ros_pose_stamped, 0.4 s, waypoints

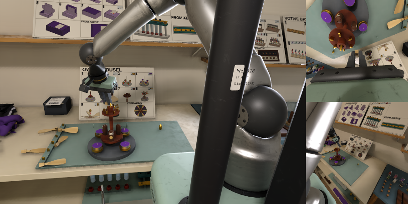R 466 346 997, 38 -17 -91, 43 90 1, 11. Camera -304 291 1295, 92 -17 -36, -16 -99 4
pose: {position: {x: 0.4658, y: 0.3461, z: 0.9968}, orientation: {x: 0.216, y: 0.952, z: -0.043, w: 0.211}}
gripper: {position: 0.0105}

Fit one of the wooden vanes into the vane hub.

pose: {position: {x: 0.4382, y: 0.3174, z: 1.0040}, orientation: {x: 0.256, y: 0.944, z: -0.054, w: 0.202}}
gripper: {position: 0.0079}
